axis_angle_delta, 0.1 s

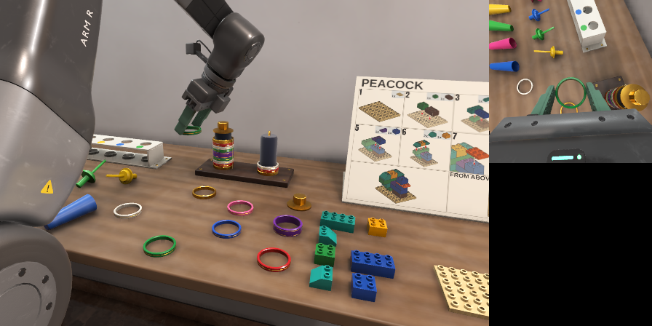R 617 74 157, 10 57 -82, 98 -19 -1, 55. Base. Camera -57 -248 344, 90 25 -35, 28 -96 2

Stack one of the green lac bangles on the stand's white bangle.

position: 3.2 -4.3 1.6; rotation: 0.28 -0.95 -0.13 0.1; gripper: 4.9
base: 0.0 0.0 0.0
